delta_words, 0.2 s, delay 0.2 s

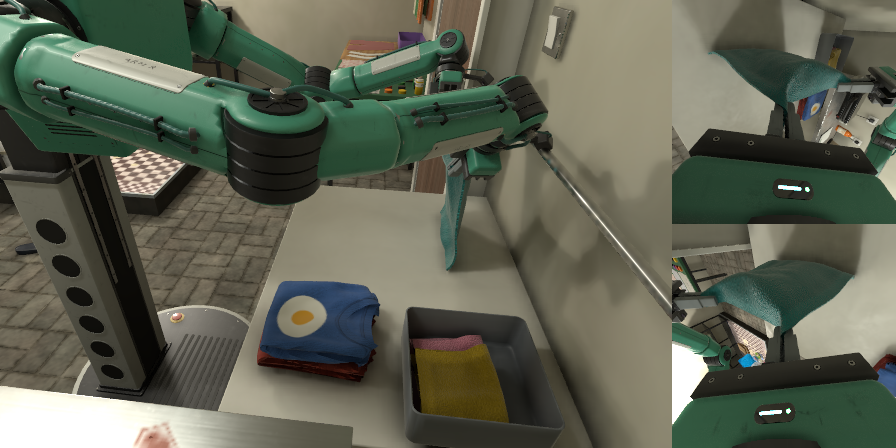R 240 332 709, -11 76 64, 7 64 -76, 3. L 264 327 908, -11 74 -67, -16 -68 -72, 5. Base. Camera 571, 1 55 84, 100 -3 0

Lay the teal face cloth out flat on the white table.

R left 65 down 11 away 6 tipaway 1 tipleft 2 close 2 L left 65 down 13 away 7 tipleft 2 open 2 B500500500
